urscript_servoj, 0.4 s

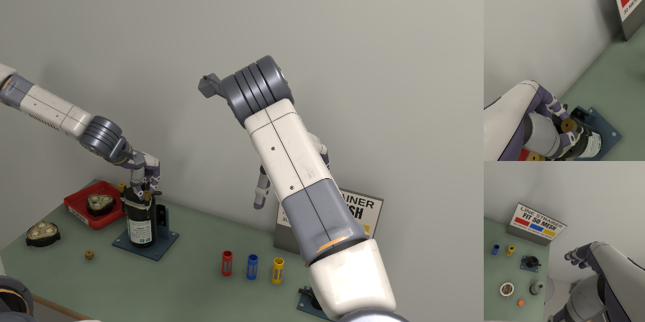R joints 104 53 -68 113 -102 98 -123, 513 -215 474, 0 0 -100, 100 0 0, 96, tips 15 -12 123, 21 106 124, 4 106 125, -13 107 122, -28 104 102. L joints 110 50 -126 113 54 -56 83, 567 229 208, 0 0 -100, -100 -8 0, 7, tips 17 -32 124, 16 -62 125, 7 -45 63, -10 -42 56, -22 -42 51. Torso joints 762. Camera 13 -544 875, 66 55 -52, 67 -74 6
servoj([1.8141, 0.9278, -1.1955, 1.9776, -1.7715, 1.7056, -2.1514]) # right
rq_move(0) # right
set_thumb([0.015, -0.012, 0.123]) # right
set_index([0.021, 0.106, 0.124]) # right
set_middle([0.004, 0.106, 0.125]) # right
set_ring([-0.013, 0.107, 0.122]) # right
set_little([-0.028, 0.104, 0.102]) # right
servoj([1.9135, 0.8687, -2.1951, 1.9741, 0.9366, -0.9688, 1.4530]) # left
rq_move(237) # left
set_thumb([0.017, -0.032, 0.124]) # left
set_index([0.016, -0.062, 0.125]) # left
set_middle([0.007, -0.045, 0.063]) # left
set_ring([-0.010, -0.042, 0.056]) # left
set_little([-0.022, -0.042, 0.051]) # left
set_torso([0.762])

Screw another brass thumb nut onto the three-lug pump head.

servoj([1.8139, 0.9281, -1.1959, 1.9769, -1.7721, 1.7055, -2.1525]) # right
servoj([1.9974, 0.9280, -2.3223, 1.8695, 1.3641, -0.5246, 0.5388]) # left
rq_move(255) # left
set_thumb([0.017, -0.053, 0.116]) # left
set_index([0.019, -0.041, 0.116]) # left
set_ring([-0.010, -0.043, 0.056]) # left
set_little([-0.021, -0.041, 0.051]) # left
